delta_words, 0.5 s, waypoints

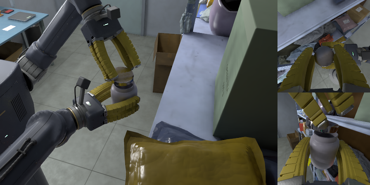R -20 439 502, 76 5 64, 64 0 -77, 74. L -30 354 495, 47 74 -48, -71 0 -71, 61. Camera 1888, 2 65 76, 100 -3 0

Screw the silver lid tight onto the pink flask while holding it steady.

R right 0 cw 1 close 18 L right 10 down 12 near 8 tipaway 0 close 13
